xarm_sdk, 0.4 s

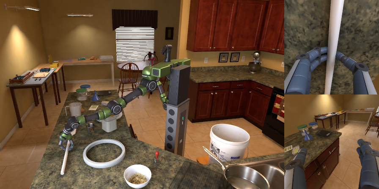R 561 -230 1162, 96 0 -28, 0 -100 0, 126, tips 0 -75 146, 12 74 147, -12 74 147. L 337 934 930, 0 0 -100, 62 78 0, 15, tips 0 16 144, 12 -16 146, -12 -16 146. Base. Camera -906 1570 1859, 58 -74 -35, -78 -62 1
right.set_servo_cartesian([561.3, -230.3, 1162.4, 179.9, -73.9, 0.3])
right.set_gripper_position(850)
right.move_thumb(0.0, -74.9, 145.6)
right.move_index(11.5, 73.6, 146.7)
right.move_middle(-11.5, 73.6, 146.7)
left.set_servo_cartesian([336.8, 933.8, 929.9, -179.9, 0.1, 141.7])
left.set_gripper_position(104)
left.move_thumb(0.0, 16.4, 143.6)
left.move_index(11.5, -16.1, 145.8)
left.move_middle(-11.5, -16.1, 145.9)
base.move(0.0, 0.0, 0.0)

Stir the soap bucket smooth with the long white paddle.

right.set_servo_cartesian([561.4, -230.4, 1162.4, 180.1, -74.1, 0.0])
left.set_servo_cartesian([342.7, 936.4, 957.0, -180.0, -4.0, 140.4])
left.set_gripper_position(5)
left.move_thumb(0.0, -8.5, 131.7)
left.move_index(11.5, 4.9, 136.3)
left.move_middle(-11.5, 5.7, 136.3)
